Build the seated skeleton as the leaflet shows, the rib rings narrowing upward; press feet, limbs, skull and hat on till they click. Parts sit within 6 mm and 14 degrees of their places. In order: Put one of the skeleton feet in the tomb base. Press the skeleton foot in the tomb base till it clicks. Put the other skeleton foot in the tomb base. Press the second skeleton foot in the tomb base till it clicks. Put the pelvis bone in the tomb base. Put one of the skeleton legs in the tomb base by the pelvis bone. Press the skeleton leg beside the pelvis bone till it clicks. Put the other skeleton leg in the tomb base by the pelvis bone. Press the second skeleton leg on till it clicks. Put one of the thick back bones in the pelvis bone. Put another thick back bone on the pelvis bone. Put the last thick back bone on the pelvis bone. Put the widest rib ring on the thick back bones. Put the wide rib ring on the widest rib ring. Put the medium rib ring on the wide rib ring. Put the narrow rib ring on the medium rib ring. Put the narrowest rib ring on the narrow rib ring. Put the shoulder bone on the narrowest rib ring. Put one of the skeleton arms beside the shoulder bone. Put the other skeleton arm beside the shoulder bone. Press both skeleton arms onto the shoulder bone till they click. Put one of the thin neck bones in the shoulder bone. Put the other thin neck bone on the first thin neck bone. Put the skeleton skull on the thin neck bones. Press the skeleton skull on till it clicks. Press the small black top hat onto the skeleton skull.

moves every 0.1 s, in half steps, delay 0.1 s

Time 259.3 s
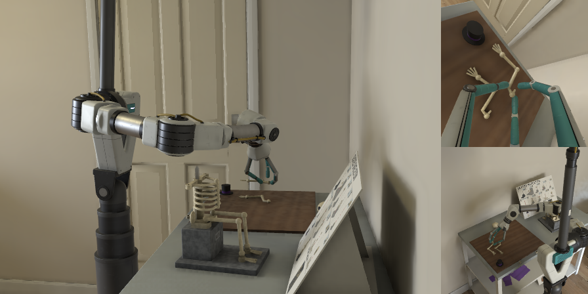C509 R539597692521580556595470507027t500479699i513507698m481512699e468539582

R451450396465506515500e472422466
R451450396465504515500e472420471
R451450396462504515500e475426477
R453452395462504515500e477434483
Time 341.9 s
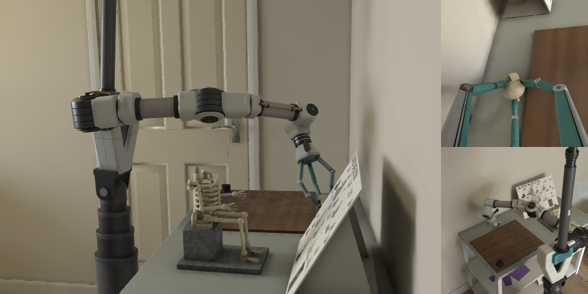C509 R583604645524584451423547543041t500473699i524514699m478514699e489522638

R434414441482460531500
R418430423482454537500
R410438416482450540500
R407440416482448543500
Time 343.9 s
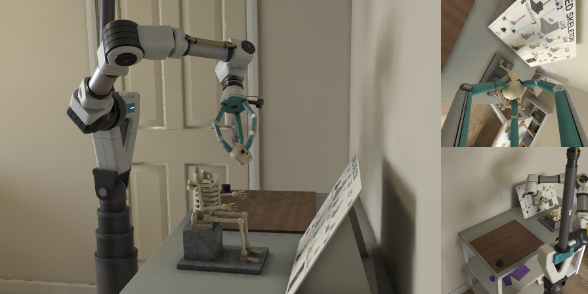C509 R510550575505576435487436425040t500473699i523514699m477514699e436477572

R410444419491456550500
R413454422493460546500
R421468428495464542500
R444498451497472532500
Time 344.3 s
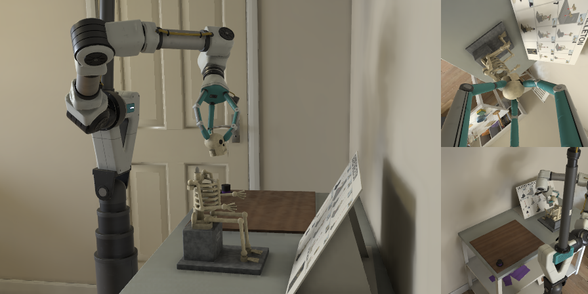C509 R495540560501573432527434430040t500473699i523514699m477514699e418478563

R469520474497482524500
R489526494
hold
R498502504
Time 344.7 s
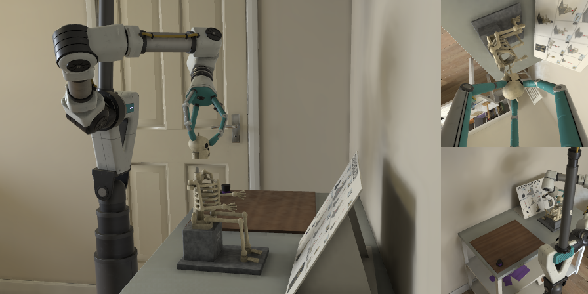C509 R487542553499572431546439435040t500473699i523514699m477514699e412481559

hold
Ri488493497
hold
hold
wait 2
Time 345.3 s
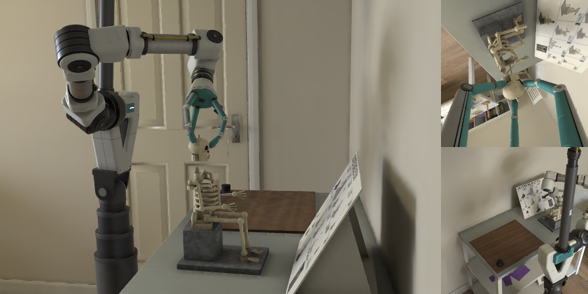C509 R487543553498572431547439436040t500473699i523514699m477514699e412481559

R500496503
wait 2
R500504503497496497500
R500512503496494496500e490506495
R498516504
R498514504
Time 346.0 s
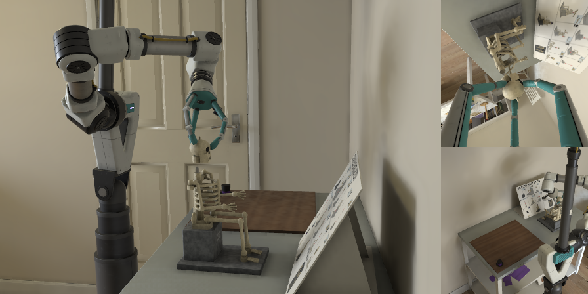C509 R487545553501571430547438438040t500473699i523514699m477514699e411481559

R500514503
R500518503
R497518503
R498518504
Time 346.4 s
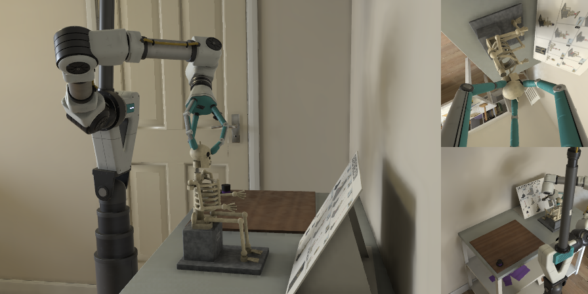C509 R488548553501571430547437438040t500473699i523514699m477514699e411482559

R498512504
hold
hold
hold
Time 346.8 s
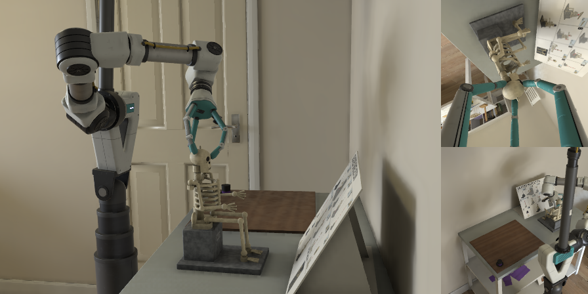C509 R488550553501571430547437438040t500473699i523514699m477514699e412483558

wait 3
Rt500505499i494497499m506495499
Rt500500499i500500501m500500501
Rt500499500i501500500m499500500
Rt500498500i501501499m499501499
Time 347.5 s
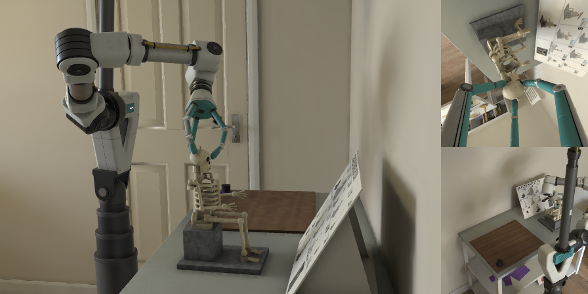C509 R488550553501571430547437438043t500472699i525514700m476515700e412483558

Rt500498500i502501499m498501499
Rt500498500m498501500
Rt500497500i503502500m497502500
hold
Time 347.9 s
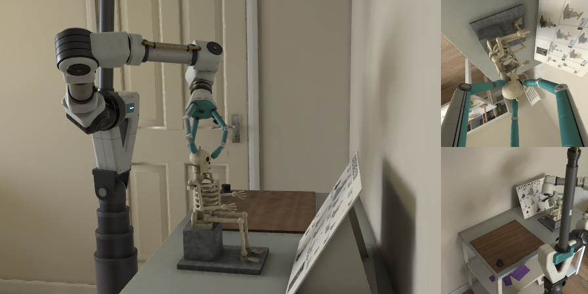C509 R488550553501571430547437438048t500469699i527516699m474516699e412483558

Rt500498500i502501500m497501500
Rt500498501i502501501
hold
R498496504
R498494507
R498490510
R497482518
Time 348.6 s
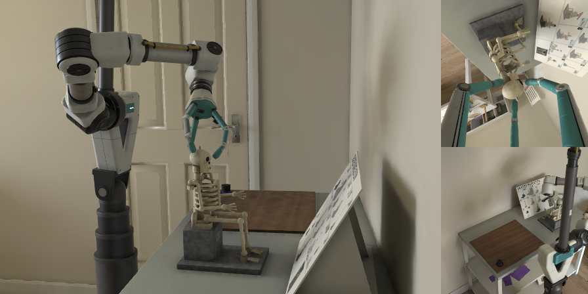C509 R488550553501571430547437438055t500466700i530517700m471517699e412483558

R498472528
R499464535
R499462538
R498470531
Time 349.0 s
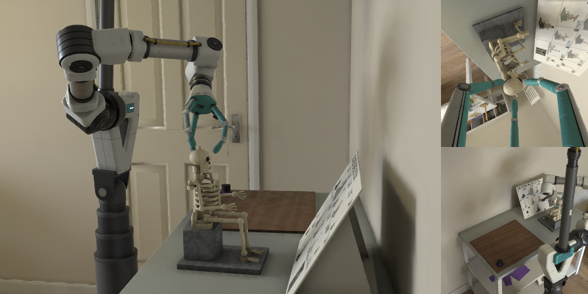C509 R488545558501571430547437438055t500466700i530517700m471517699e414480561

hold
hold
hold
hold
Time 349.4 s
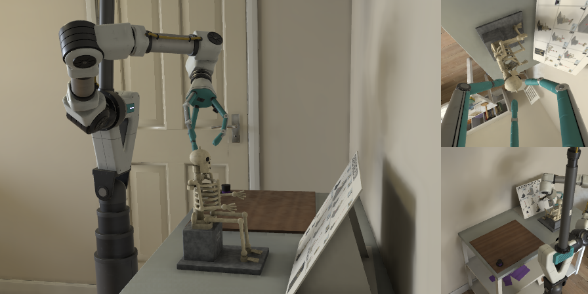C509 R488543560501571430547437438055t500466700i530517700m471517699e414479562

R496492498507508493500t500506500i496497500m503498501
R495488491518518484500
R492482485527528476500t500506500i496497500m504498500
R493482483531534472500t500506500i495497500m505497500
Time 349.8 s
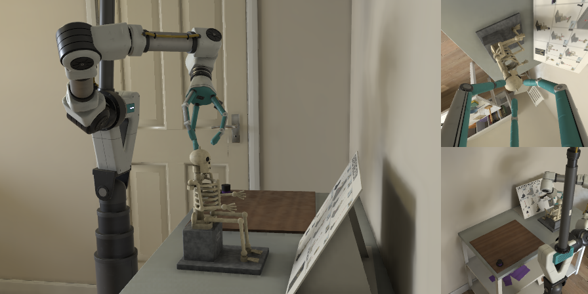C509 R487542560501575434540439431046t500471700i526515700m474515700e413480560

R493482483533540471500t500506500m505497500e459528478
R493482483534542472500t500506500i495498500m504497500
R493482483534544475500t500506500i495498500m505497500
R493482483534544478500t500506500i495498500m505497500
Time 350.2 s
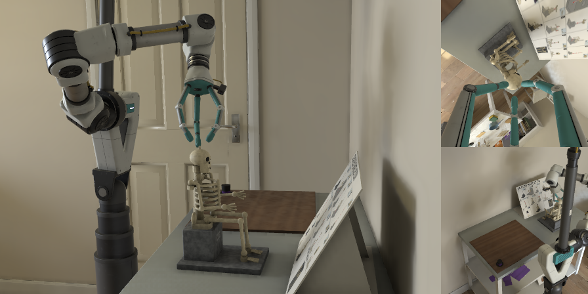C509 R486540557501588453508453412031t500480700i520512700m480511700e404485556

R493484483535546480500t500506500i496497500m505498500
R494484484535548482500t500506500i496497500m505497500
R493486483535548485500t500506500i496497500m505497500
R493488483535548488500t500506500i496497500m504497500
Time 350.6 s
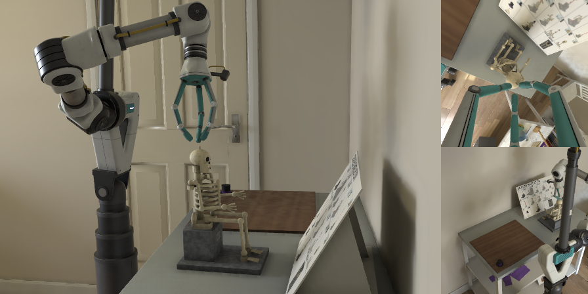C509 R485538555501595470481471406019t500487700i515509700m486508700e402489554

R493494483535550491500t500506500i496498500m505497500
R493500483534548494500t500506500i495498500m505497500e489520491
R495508486530544495500t500506500i495498500m505497500
R498512491524536497500i496497500m505497500
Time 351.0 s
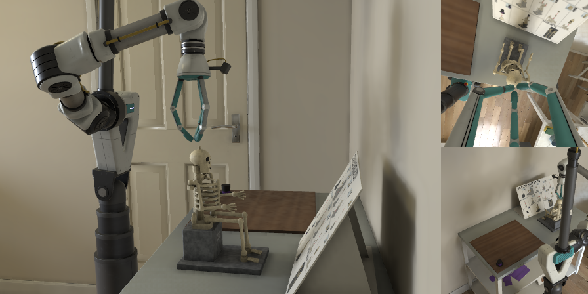C509 R484538553500600491453492412004t500495700i510506700m492505700e400493552

R499510499516524500500i496497500m505497500
R499506501i495497500
Ri495497500m504497499
Rt500505498i495497498m506496497
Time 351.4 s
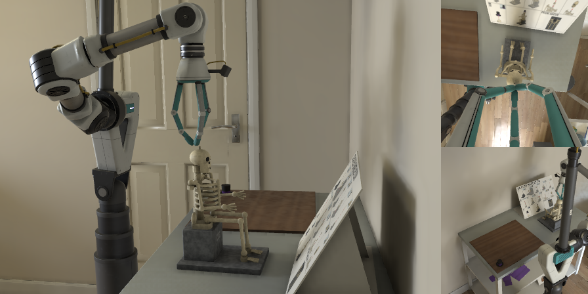C509 R484540552500600500441500419000t500496701i506504701m494503701e399495551

Ri495497497m507496497
hold
Rt500506498i494496497m508495497
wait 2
R498508504
R498518504
R497524503m507496497
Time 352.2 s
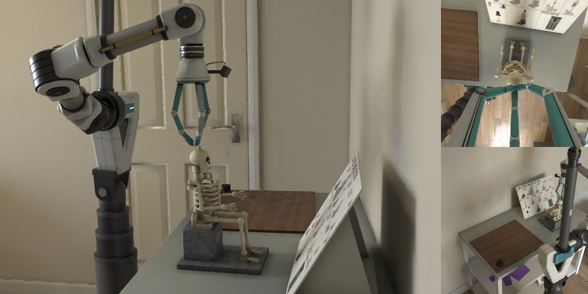C509 R484541552500600500442500419000t500496700i506504700m495504700e399495551

R499522501t500505498
R497522500501500501500
R497530497t500510496i487492495m514491494
R498538494501500504500t500516493i480488490m521487489
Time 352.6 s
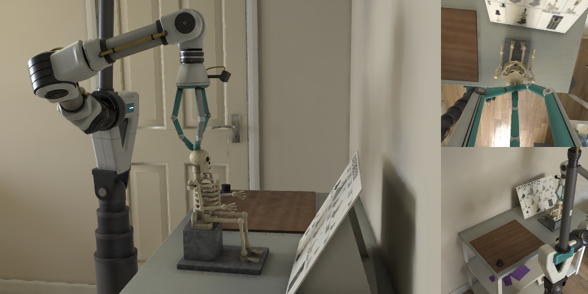C509 R484544552500600500442500419000t500497699i506505699m495504700e399497550

R498542494t500517493i479486490m523485488
R496542493
R496540490502502506500
hold
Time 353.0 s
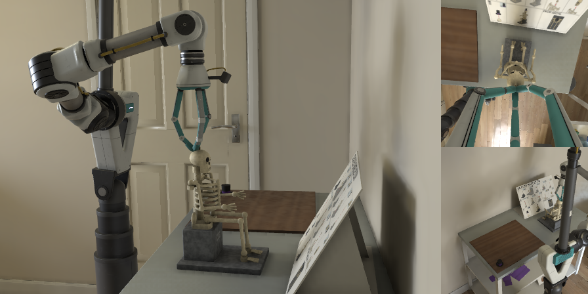C509 R484544553501600500442500419000t500499697i503506697m496505700e399497550

hold
hold
R495526494498500504500t500511496i485488493m519487490
R495512497499500501500t500496500i500496499m503497496
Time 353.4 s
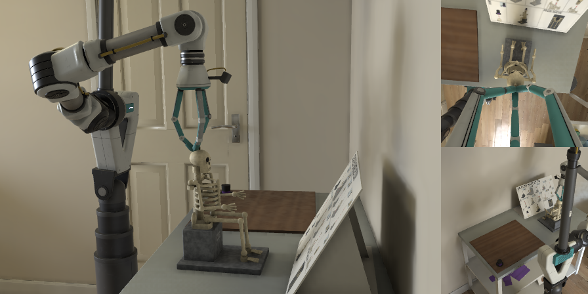C509 R484544553500600501442501419000t500499697i503505697m495504700e399498550

R497500500t500478502i516506502m485507499
R497484503500500500500t500473503i522511503m479511500
R499460508t500471503i523511503
R500438521t500485501i512506501e508468512
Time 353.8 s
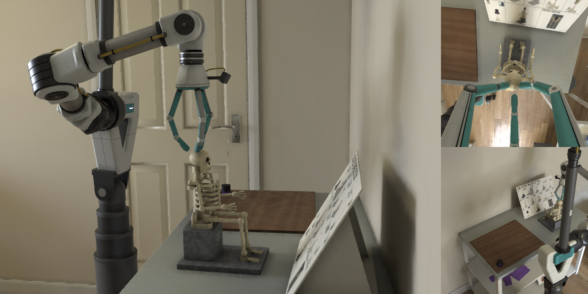C509 R484544551500600501442500419035t500475699i520512700m479512699e399498550

R502430554t500498500i503502500
R507442590t500503500i499500500
R512466620
R516486633500498500500e526472514
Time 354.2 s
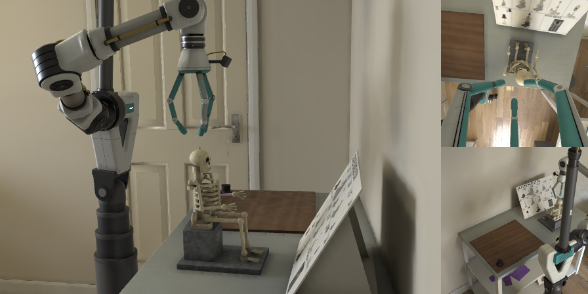C509 R485533561500600500442500419048t500469700i526515700m474515700e401492553

R514504637500498500500e527472516
R514512637500498500500
R514522637
R514528637501498499500
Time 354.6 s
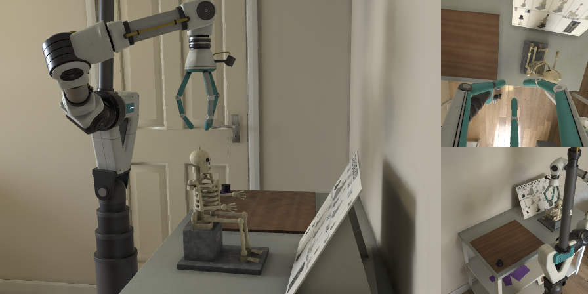C509 R488534584500600499443499418047t500470700i526515700m474515700e406486556

R514534634e545480521
R513540633503498500500e549478526
R513546630e555478529
R515552628503498500500e562482531
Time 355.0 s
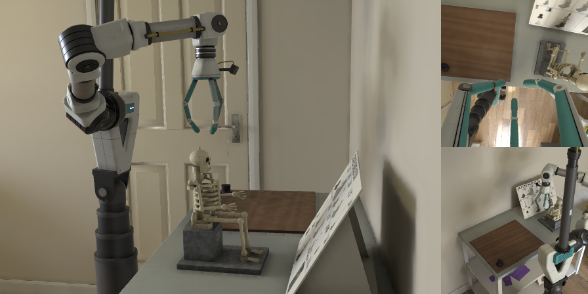C509 R491540607500600499444499417047t500470700i526515700m474515700e415481560

R513554627501498499500e564484534
R512558625e570486540
R512560625501498499500e575488546
R514560624e578490552
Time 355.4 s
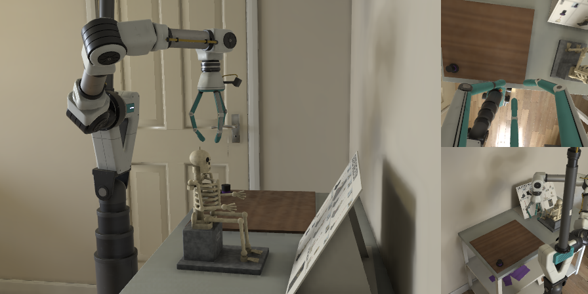C509 R494552632500600499444499417047t500470700i526515700m474515700e431476570

R512560625e581492559
R512560625501498499500e584496565
R512560625e585498572
R514560624501496499500e584502578
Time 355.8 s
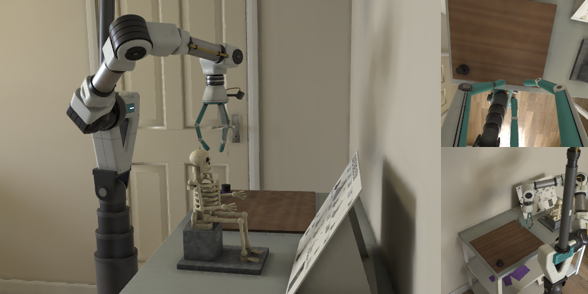C509 R496561650500600499445500416047t500470700i526515700m474515700e442474579

R512560623e581504583
R512560623e581512589
R514560624e578516594
R514560624501498499500e575520600
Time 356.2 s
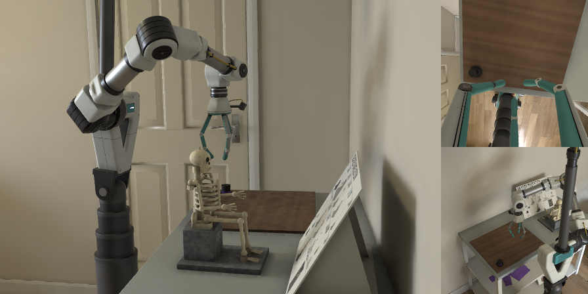C509 R498572671500600500446500416047t500470700i526515700m474515700e457474594

R514560624e570526604
R511560624e564530606
R511560624501498499500e558534608
R512560623e553540608
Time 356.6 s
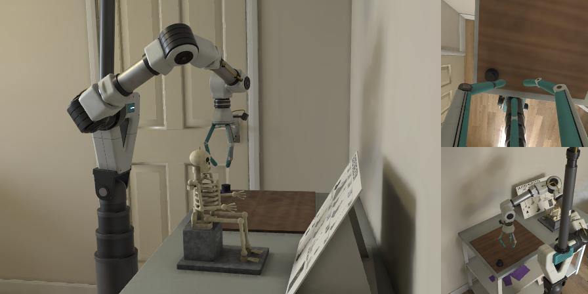C509 R501583693500600499447500415047t500470700i526515700m474515700e470478613

R511566613e546544603
R509570598e538546594
R507568566501498499500
R503558537
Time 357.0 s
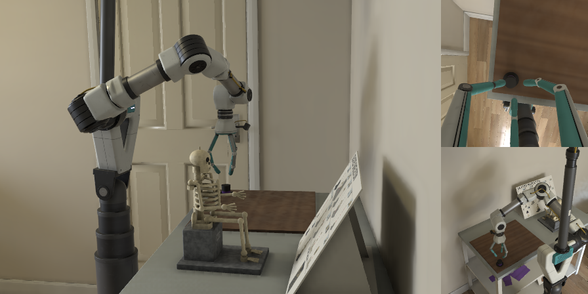C509 R503595712500600500448500415047t500470700i526515700m474515700e478484632

R501538513
R498518504500500500500
hold
hold
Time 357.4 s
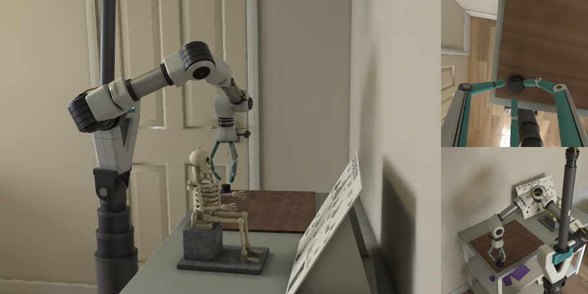C509 R504601714500600500448500414047t500470700i526515700m474515700e481489637

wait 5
R499500501
hold
hold
R492512497500490500500
R489526494500482500500
R488540492500482500500
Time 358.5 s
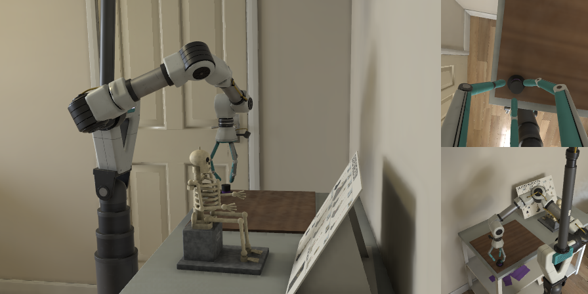C509 R503602714500600500449500414047t500470700i526515700m474515700e481489637

R493544495500488500500
R494542500
R497538503
R497526503
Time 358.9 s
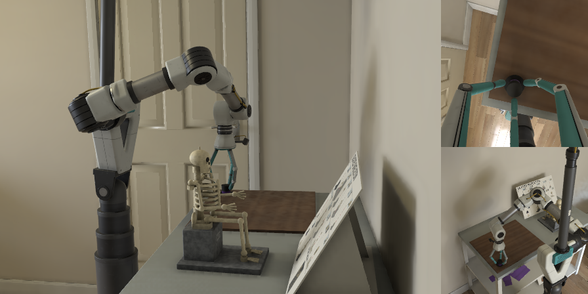C509 R502609713500600500457500410047t500470700i526515700m474515700e483494637

hold
hold
hold
Rt500503500i497498500m503499500
Rt500505500i495497500m505498500
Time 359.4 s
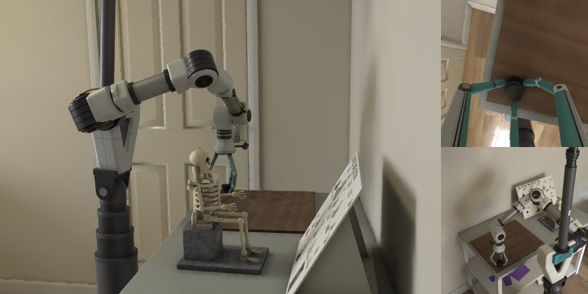C509 R502612713500600500457500410047t500470700i526515700m474515700e483496638

Rt500505500
Rt500505500i495497500m504497500
Rt500505500i495497500m504497500
Rt500505500i495497500m504497500
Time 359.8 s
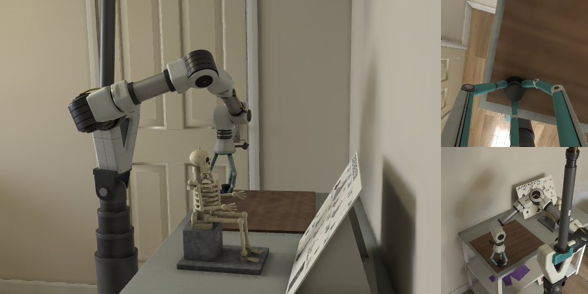C509 R502612713500600500457500410035t500476700i521512700m479512699e483496638

Rt500505500i495497500m504498500
Rt500502499i496498499m503499499
Rt500506498i491494497m508495497
Rt500510496i486491494m513492495
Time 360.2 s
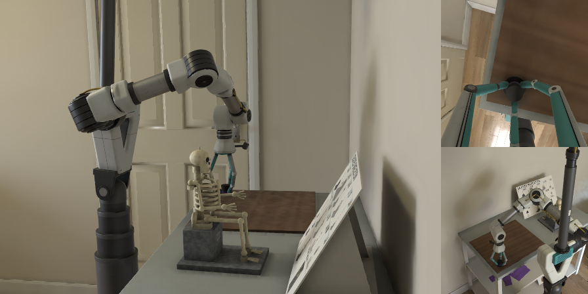C509 R502612713500600500457500410029t500479700i518511700m481511700e483495638

Rt500512496i485491494m514492495
hold
hold
R500472500t500510497i487491495m514492495
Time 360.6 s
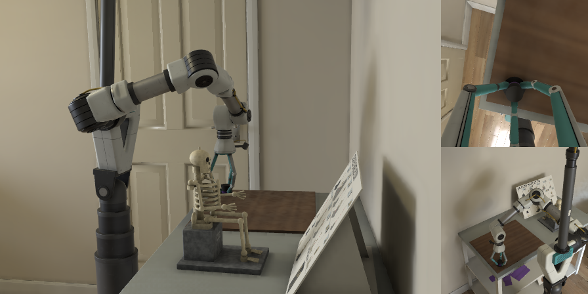C509 R502612713500600500457500410027t500480699i516510700m482510699e483496638

R498444494
R496420469
R492412440
R489420409e461446404
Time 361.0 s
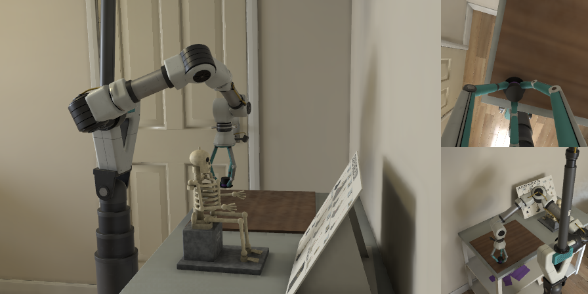C509 R502603710500600500457500410027t500480699i517510700m482510699e482491634

R487430389
R486438379
R486442376499502501500
R486442376
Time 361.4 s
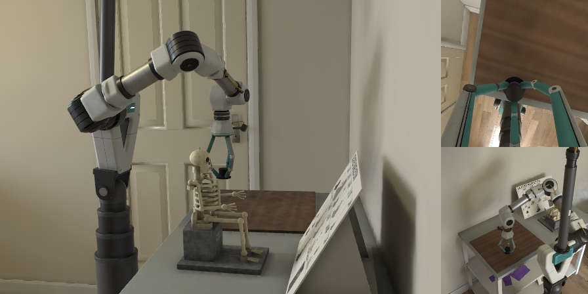C509 R500591691500600501457501410027t500480699i517510700m482510699e474483616

R488442377e430478391
R486442379
R486442379497502500500
R486444379
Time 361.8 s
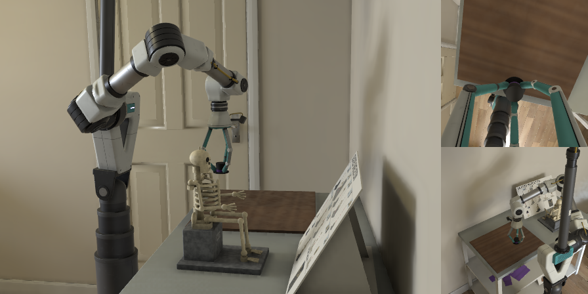C509 R498581669500600500456500410027t500480699i517510700m482510699e462478596

R488444377499502501500e411500405
R488442377e408504411
R486442379499502501500e406506418
R486442379
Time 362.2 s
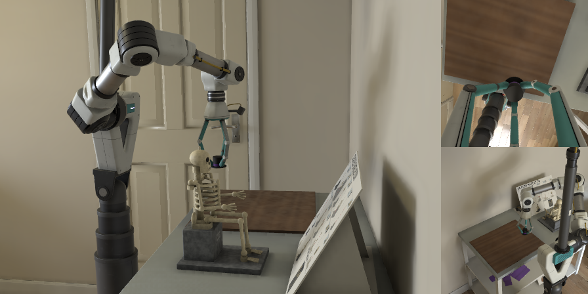C509 R496572647500600500455501411027t500480699i517510700m482510699e446478579

R486442379i487490494
R488442377
R486442379497502500500e413524444
R486442379e416520454
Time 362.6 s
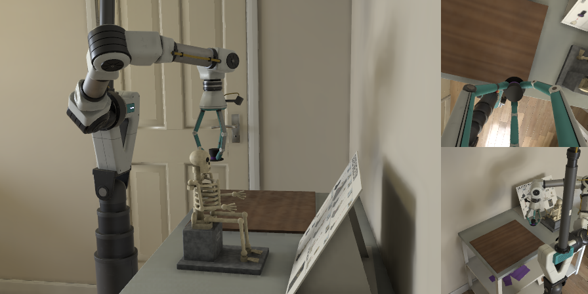C509 R494562625500600500454500411027t500479699i517510699m482510699e430481566

R486442379e422522460
R488442377499502501500e429524464
R488442377e438526469
R486442379e442524474
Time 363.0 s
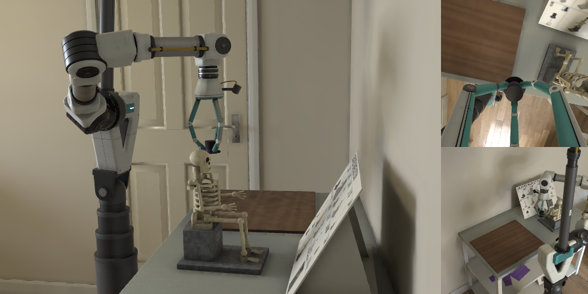C509 R492552603500600500453500412027t500479699i517510699m482510699e416485559

R488442380497502500500e450520480
R486442379e456518483
R486442379e465514488
R486442379e474510491
